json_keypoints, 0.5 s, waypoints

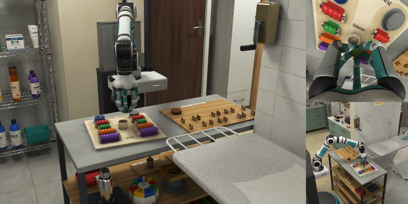R 624 -237 103, 10 -4 -99, 56 82 3, 30, tips 0 -22 146, 22 -7 146, 13 19 146, -14 19 147, -21 -7 146. Base. Camera 1829 -682 598, -85 40 -34, 43 90 0
{"arm": {"points": [612.5, -232.1, 222.6, 610.0, -257.0, 102.6, 638.2, -216.0, 103.8], "thumb": [0.0, -22.4, 146.3], "index": [21.8, -7.1, 146.3], "middle": [13.4, 18.9, 146.4], "ring": [-13.8, 18.5, 146.5], "little": [-21.4, -7.0, 146.5]}, "base": [0.0, 0.0, 0.000]}

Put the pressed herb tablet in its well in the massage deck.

{"arm": {"points": [622.9, -253.3, 210.6, 613.1, -268.0, 90.7, 632.9, -239.0, 90.6], "thumb": [0.0, -16.4, 143.3], "index": [13.8, -5.2, 142.3], "middle": [8.4, 10.9, 142.4], "ring": [-8.8, 11.5, 142.6], "little": [-13.4, -4.0, 142.5]}, "base": [0.2, -0.1, 0.000]}
